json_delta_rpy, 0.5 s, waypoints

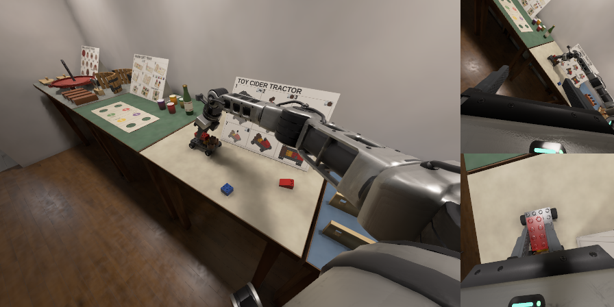R 692 -180 75, 42 26 -87, 51 -86 0, 31. L 333 412 372, 72 -55 -44, -39 -83 40, 110. Base. Head -26 40. Camera 115 -37 453, 68 -34 -65, -44 -90 0

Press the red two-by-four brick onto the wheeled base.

{"right": {"position": {"x": 6.2, "y": -1.2, "z": -13.8}, "rotation": {"roll": -0.1, "pitch": -0.1, "yaw": -0.1}, "grip": 0.01}, "left": {"position": {"x": 0.5, "y": -0.7, "z": 0.3}}, "base": {"forward": 0.0, "left": -0.1, "turn_left": 0.0}, "head": {"pan": 0.1, "tilt": 0.0}}
